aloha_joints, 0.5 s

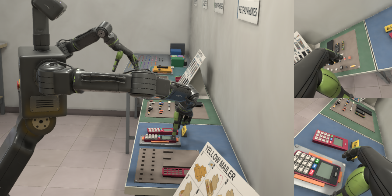R joints 92 30 -110 67 134 -48 -42, 568 -94 943, -18 9 -98, 45 89 0, 94, tips 15 -7 124, 24 101 125, 6 103 125, -10 41 66, -22 40 59. L joints 85 71 -58 120 75 -90 45, 448 306 1144, 0 0 -100, -100 0 0, 96, tips 15 12 123, 21 -106 124, 4 -106 125, -13 -107 122, -28 -104 102. Torso joints 454. Base. Camera -83 -1639 1505, 31 92 -24, 95 -31 3
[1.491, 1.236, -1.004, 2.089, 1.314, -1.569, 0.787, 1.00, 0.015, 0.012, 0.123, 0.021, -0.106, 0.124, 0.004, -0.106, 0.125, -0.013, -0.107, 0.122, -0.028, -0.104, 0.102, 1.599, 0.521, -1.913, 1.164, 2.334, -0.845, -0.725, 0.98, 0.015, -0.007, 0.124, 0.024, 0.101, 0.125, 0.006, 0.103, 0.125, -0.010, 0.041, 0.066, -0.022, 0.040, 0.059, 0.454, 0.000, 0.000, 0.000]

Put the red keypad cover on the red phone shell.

[1.489, 1.236, -1.005, 2.089, 1.313, -1.566, 0.787, 1.00, 0.015, 0.012, 0.123, 0.021, -0.106, 0.124, 0.004, -0.106, 0.125, -0.013, -0.107, 0.122, -0.028, -0.104, 0.102, 1.625, 0.833, -1.920, 1.356, 2.279, -0.893, -0.896, 0.71, 0.015, 0.006, 0.125, 0.023, 0.089, 0.126, 0.007, 0.092, 0.125, -0.010, 0.041, 0.066, -0.021, 0.040, 0.059, 0.454, 0.000, 0.000, 0.000]
